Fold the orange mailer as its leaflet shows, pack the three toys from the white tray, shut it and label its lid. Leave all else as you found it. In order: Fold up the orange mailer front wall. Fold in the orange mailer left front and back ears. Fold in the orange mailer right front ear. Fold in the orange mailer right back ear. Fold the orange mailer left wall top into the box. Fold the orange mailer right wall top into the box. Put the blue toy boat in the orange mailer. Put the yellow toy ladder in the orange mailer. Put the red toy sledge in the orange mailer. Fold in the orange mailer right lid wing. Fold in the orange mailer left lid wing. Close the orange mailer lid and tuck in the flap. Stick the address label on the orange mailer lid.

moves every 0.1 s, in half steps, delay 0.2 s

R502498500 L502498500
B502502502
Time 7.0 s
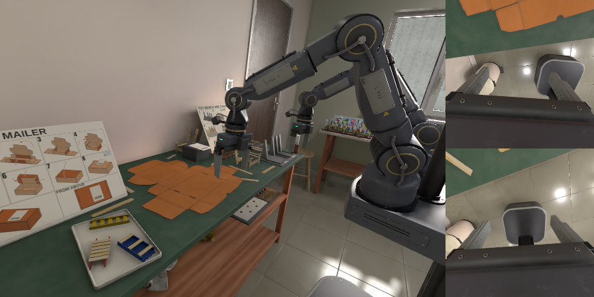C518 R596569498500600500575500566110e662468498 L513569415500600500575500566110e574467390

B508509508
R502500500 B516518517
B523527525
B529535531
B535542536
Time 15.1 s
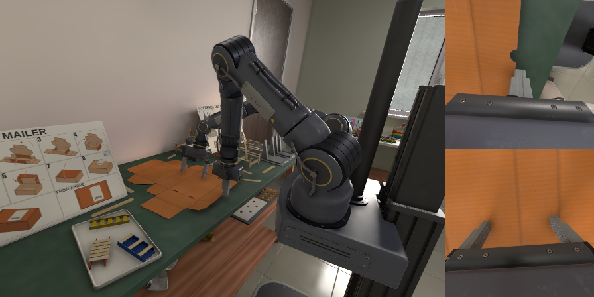C518 R473610491483594470412500548110e552518514 L512606445501600499588499452000e506483402

L465468524
L461474527
L457484529
L453494530
L451504532e478526503
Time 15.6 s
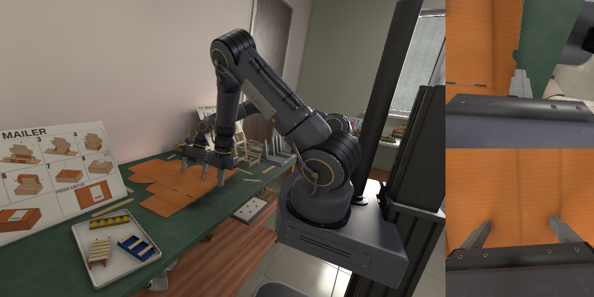C518 R473610492483594470412500548109e552518514 L506598448501600498588498452000e505481397

L451512532
L453522528
L460518521
L466522518
L468528518
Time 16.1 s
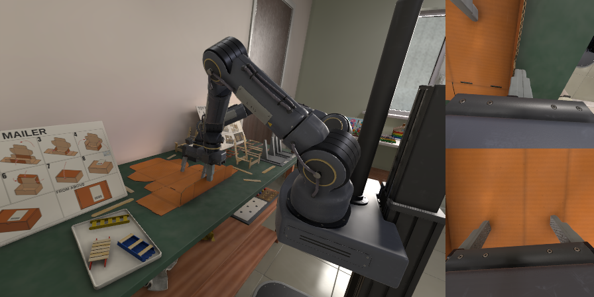C518 R473610492484594470412500548110e552518514 L494598456501600499588499452000e501487398

L471534513
L477536509
L486526504
hold
hold
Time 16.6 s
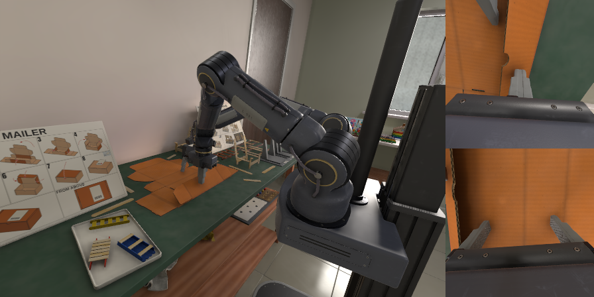C518 R473610492483594470412500548110e552518514 L486604460500600500588500452000e498495401

L498512496
hold
hold
hold
hold
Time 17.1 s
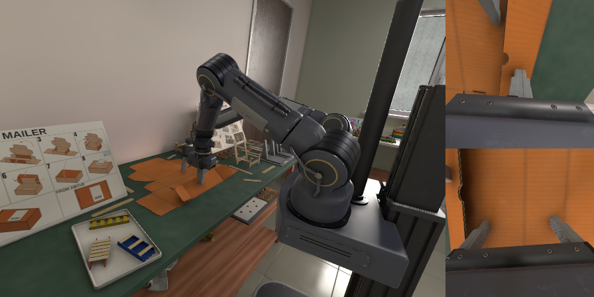C518 R473610492483594470412500548110e552518514 L486605461500600500588500452000e497495402

hold
hold
hold
hold
hold
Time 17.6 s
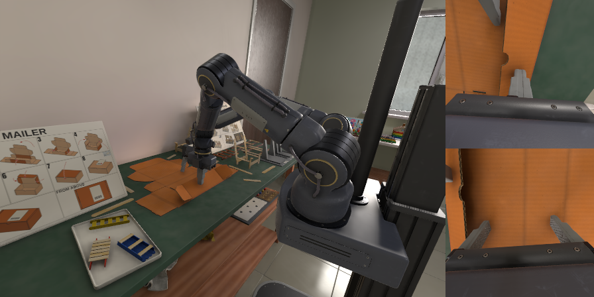C518 R473610492483594470412500548110e552518514 L486605461500600500588500452000e497495402

L524482483
L549458468500498500500
L565458458500492500500
L561472452500480500500
L539490441498448500500
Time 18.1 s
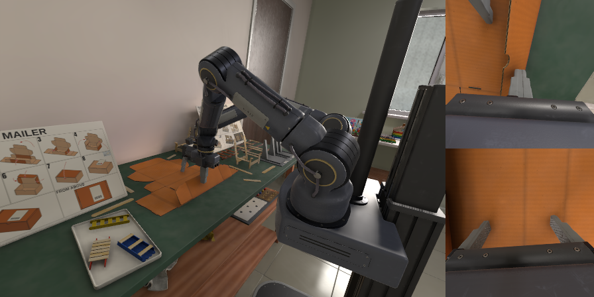C518 R473610491483594470412500548110e552518514 L491601457500600500588500453000e500490399

L514504434500418500500
L502514433500404498500
L499520438500402498500
L493526442500400500500
L490532449500402500500
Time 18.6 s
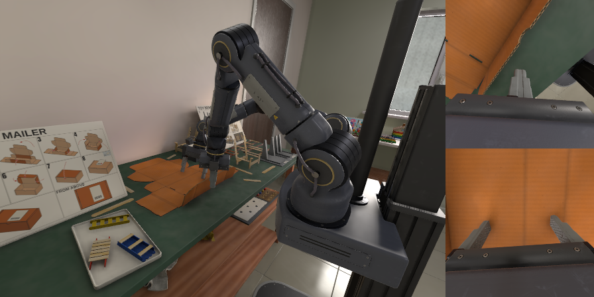C518 R473610491483594470412500548110e552518514 L499599442500600500600500506000e507478394

L489534455500404500500
L483532456500406500500
L459520465500442500500
L435506476
L425500497
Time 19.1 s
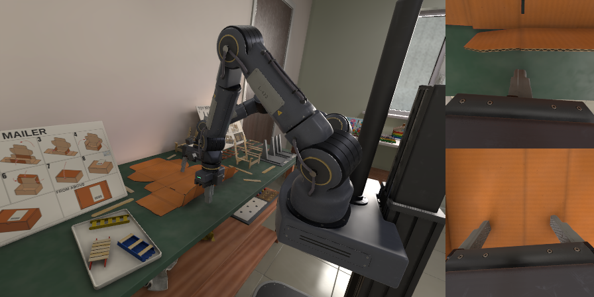C518 R473610491483594470412500548110e552518514 L495607428500600500555500584000e509477398

L426498519
L443500545
L457500564
L481500577500500500500
L504498584e503526544
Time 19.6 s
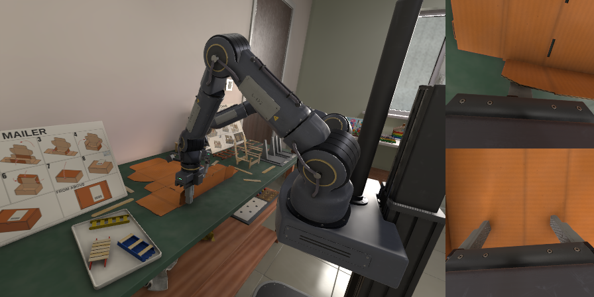C518 R473610491483594470412500548110e552518514 L477608430500600500548500588000e502484394

L534498583e516514546
L558500578e526502547
L573500552e531490537
L569500520e529484523
L512498499e502498502
